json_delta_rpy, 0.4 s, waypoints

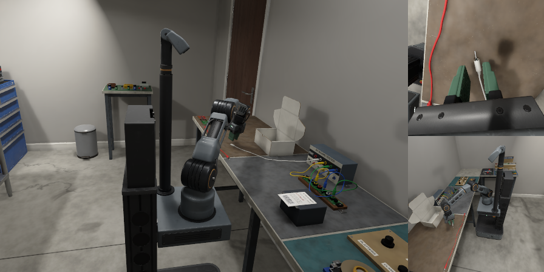R 372 501 58, -12 22 -97, 86 50 1, 24. Base. Camera -145 -886 598, 22 91 -35, 98 -21 6

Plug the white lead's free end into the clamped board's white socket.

{"arm": {"position": {"x": 2.9, "y": -3.8, "z": -40.7}, "rotation": {"roll": 0.0, "pitch": 0.0, "yaw": 0.4}}, "base": {"forward": 0.1, "left": 0.0, "turn_left": 0.0}}
